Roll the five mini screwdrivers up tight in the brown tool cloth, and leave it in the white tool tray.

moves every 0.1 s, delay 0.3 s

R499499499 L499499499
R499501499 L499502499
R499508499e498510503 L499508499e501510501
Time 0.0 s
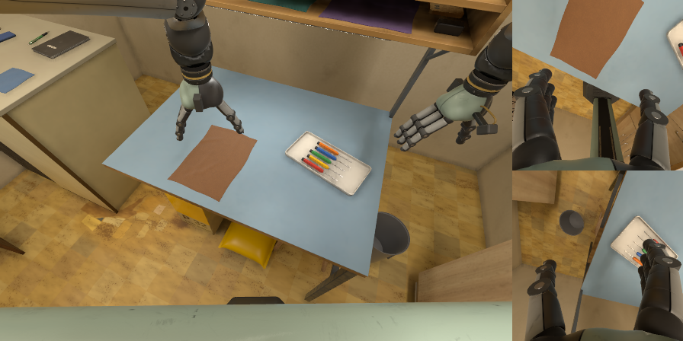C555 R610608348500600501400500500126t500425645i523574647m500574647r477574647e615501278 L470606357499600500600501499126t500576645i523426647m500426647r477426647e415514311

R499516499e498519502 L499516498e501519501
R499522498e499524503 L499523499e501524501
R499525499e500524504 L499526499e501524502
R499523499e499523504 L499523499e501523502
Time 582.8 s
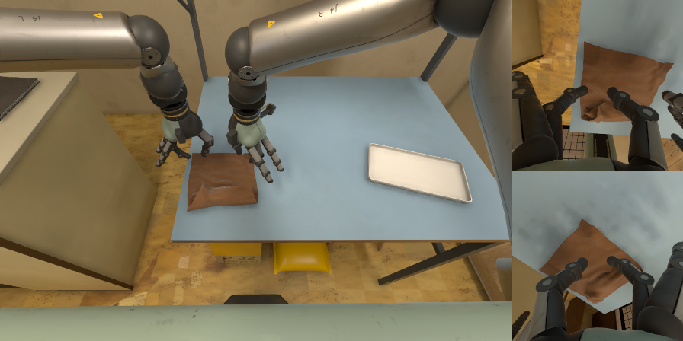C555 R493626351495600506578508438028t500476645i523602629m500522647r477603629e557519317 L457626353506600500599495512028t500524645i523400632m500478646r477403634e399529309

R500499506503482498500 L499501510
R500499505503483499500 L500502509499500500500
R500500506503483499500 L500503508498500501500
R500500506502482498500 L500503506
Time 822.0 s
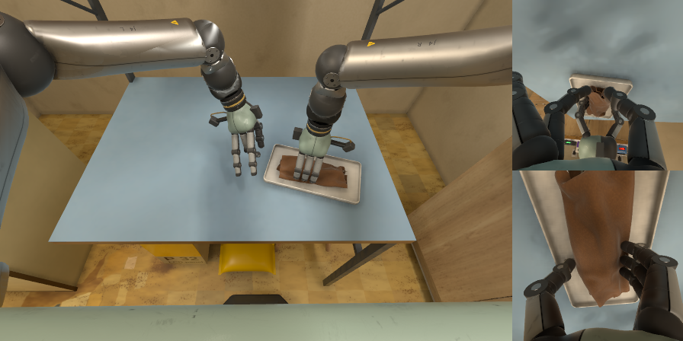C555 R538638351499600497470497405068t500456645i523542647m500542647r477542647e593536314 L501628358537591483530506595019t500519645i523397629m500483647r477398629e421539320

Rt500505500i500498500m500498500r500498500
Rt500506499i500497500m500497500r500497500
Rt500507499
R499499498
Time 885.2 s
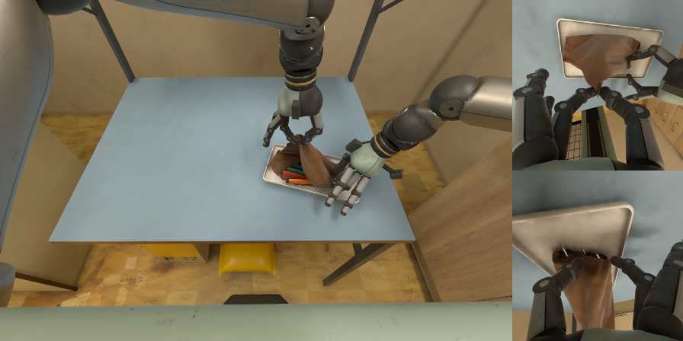C555 R555635337458591503470489405039t500471645i523602629m500527647r477601631e631542281 L526605346512599491595486471000t500511645i523422645m500495647r477423645e454511313

R494499499
R494499499500500500500
R494499499
R494499500
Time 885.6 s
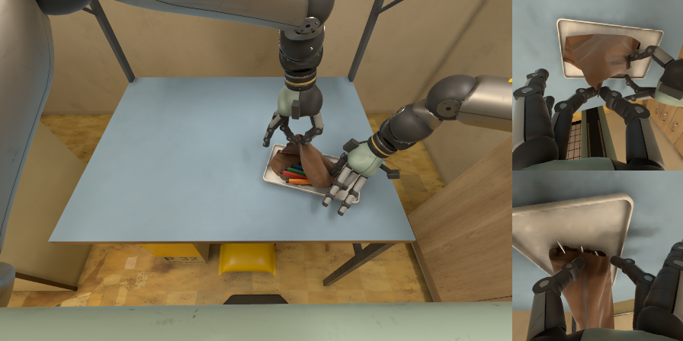C555 R553635337458591503470489405039t500471645i523602629m500527647r477601631e631542282 L526606346512599491595486471000t500511645i523422645m500495647r477423645e454511313

R493499500
R494499500
R496499499
R498499499
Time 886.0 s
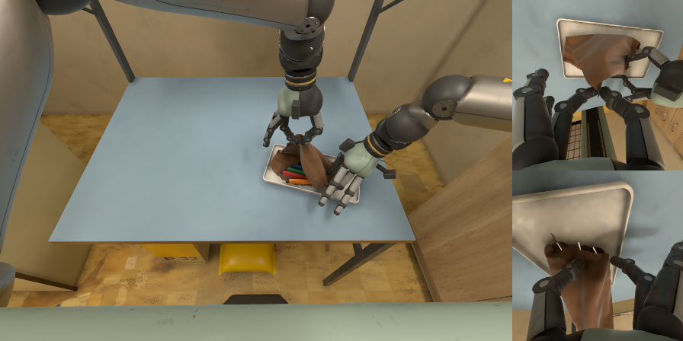C555 R551635337458591503470490405039t500471645i523602629m500527647r477601631e630542284 L526606346512599491595486471000t500511645i523422645m500495647r477423645e454511313

hold
hold
R497499500
R494499500e495496506
R493499500
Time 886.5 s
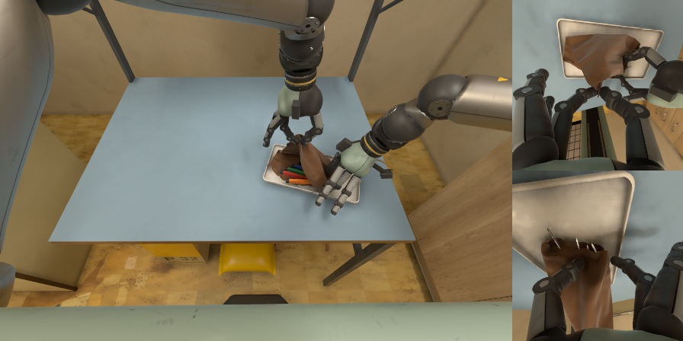C555 R549635337458591503470490405039t500471645i523602629m500527647r477601631e629542285 L526605346512599491595486471000t500511645i523422645m500495647r477423645e454511313

R493498500
R494498501
R494498500
R496499500
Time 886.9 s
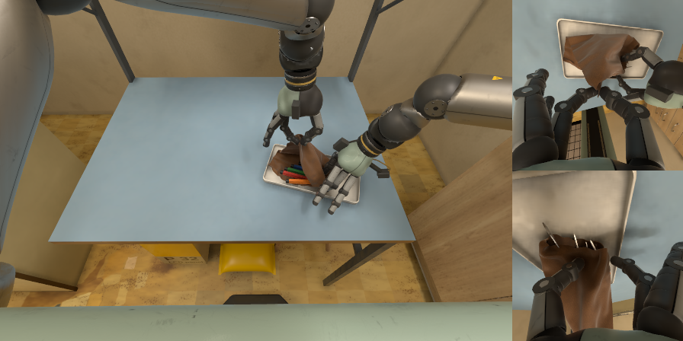C555 R548635338458591503470490405039t500471645i523602629m500527647r477601631e628541286 L526606346512599491595486471000t500511645i523422645m500495647r477423645e454511312

hold
R499499499
hold
Rt500502500m500498500r500502498
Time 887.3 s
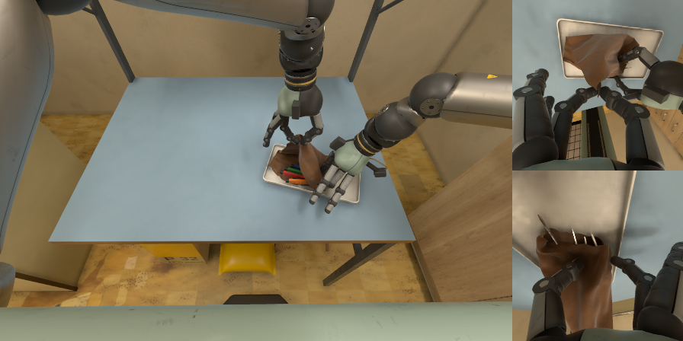C555 R546634338458591503470490405039t500471645i523602629m500527647r477601631e627541287 L526606346512599491595486471000t500511645i523422645m500495647r477423645e454511312

R499499497t500506500m500494500
R498499496500499499500t500509500m500491500
R498499496t500511500m500489500
R498500496t500510497i500499501m500485495r500501499
R498500496t500520492i500496503m500471486r500498502
R498499496t500526487i500493506m500463478r500495504
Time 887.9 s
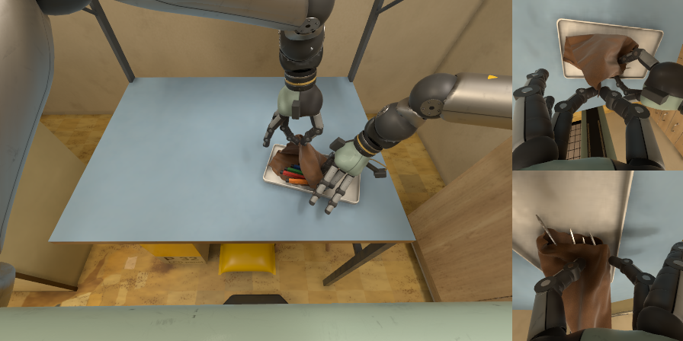C555 R545634337459591503470490405031t500474645i523602629m500523647r477601631e627541288 L526606346512599491595486471000t500511645i523422645m500495647r477423645e454511313

Rt500520491i500493505m500475486r500493506
R499499497t500514494i500494505m500483492r500493506
R498500496t500512496i500494505m500487495r500493505
R498500496t500510497i500493504m500490497
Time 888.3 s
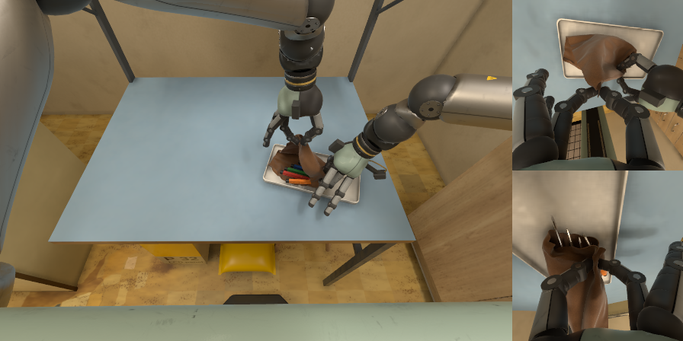C555 R545635336459591503471490405000t500487642i523599632m500504640r477598633e627541287 L526606346512599491595486471000t500511645i523422645m500495647r477423645e454511312

R499499497t500508498i500494504m500493498
Rt500505499i500495503m500496500
Rt500504499i500493504m500499500
Rt500502499i500495503m500500501r500503498
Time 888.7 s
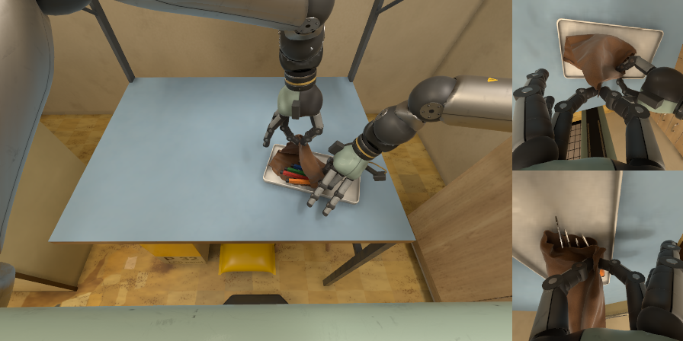C555 R545635335459591503471490405000t500487643i523591638m500504642r477588640e627541287 L526606346512599491595486471000t500511645i523422645m500495647r477423645e454511313

Rt500502500i500498501m500502502r500505496
Rt500501500i500502499m500503502r500507495
Rt500500501i500505496r500509494
Ri500507495r500509493
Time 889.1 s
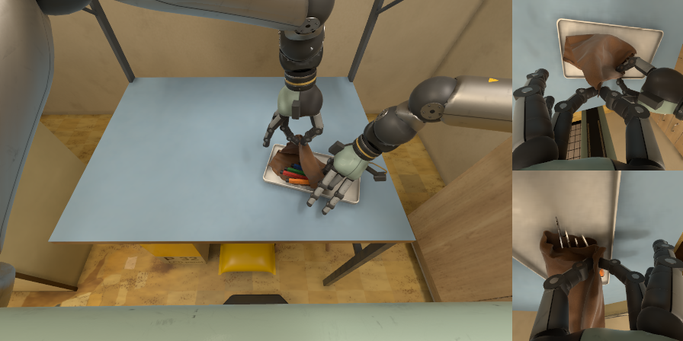C555 R545635335459591503471490405000t500488644i523584643m500505643r477586642e627541287 L526606346512599491595486471000t500511645i523422645m500495647r477423645e454511313

Ri500507495r500508494
Rt500501500i500507496m500499500r500507495
Rt500509496m500488495
Rt500518491i500499501m500475486r500503498
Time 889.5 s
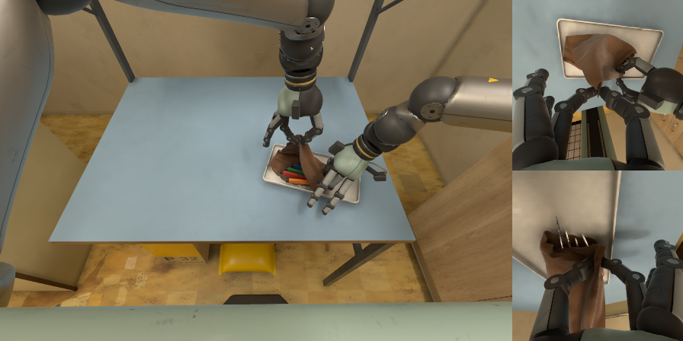C555 R545635335459591503471490405002t500488644i523587640m500508645r477591638e627541287 L526606346512599491595486471000t500511645i523422645m500495647r477423645e454511313

Rt500524486i500495503m500467477r500498502
Ri500494504r500495504
Ri500493504r500494504
Ri500493504m500468478r500495503
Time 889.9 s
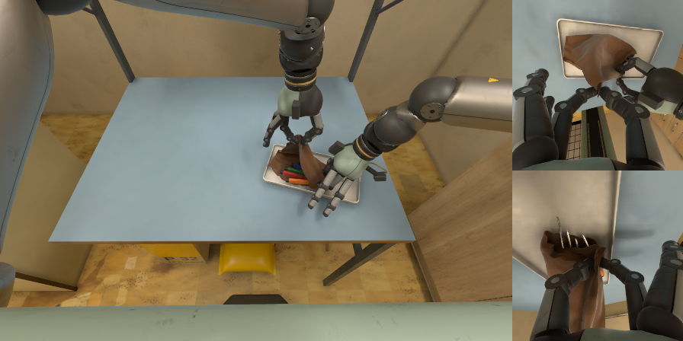C555 R545635335459591503471490405000t500489644i523594636m500506645r477597634e627541287 L526606346512599491595486471000t500511645i523422645m500495647r477423645e454511313

Ri500493504r500497502
Ri500494503r500495503
Ri500495502r500494504
R499497499i500496502r500495503 L498500499
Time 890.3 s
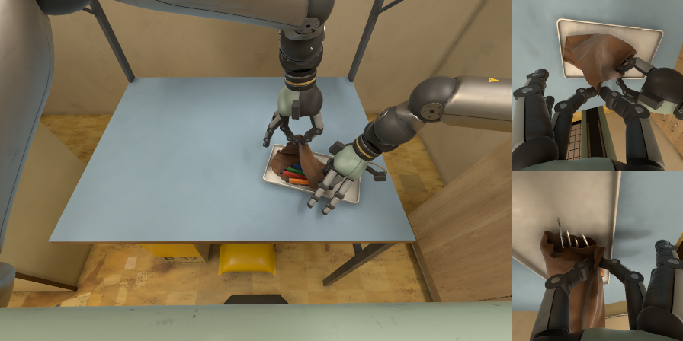C555 R545635335459591503471490405000t500489644i523586641m500506644r477590639e627541287 L526606346512599491595486471000t500511645i523422645m500495647r477423645e454511313

R499494499i500497501r500496502 L497501500
R499493499r500499501 L496502501
R500492499r500498501 L496502501
R501491500 L496502501
